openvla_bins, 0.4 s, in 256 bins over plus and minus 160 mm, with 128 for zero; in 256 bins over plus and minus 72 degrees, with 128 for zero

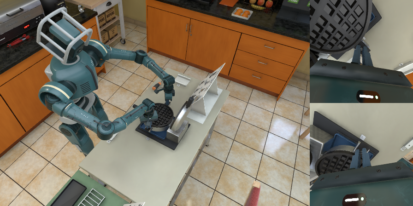R -41 151 1526, -1 67 74, -97 18 -17, 8. L 88 -5 1669, -2 67 75, -4 -75 67, 8. Base. Camera 1358, 1 -68 -74

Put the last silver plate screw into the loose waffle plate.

129 128 127 127 185 192 0 128 127 128 127 185 192 0 128 128 128
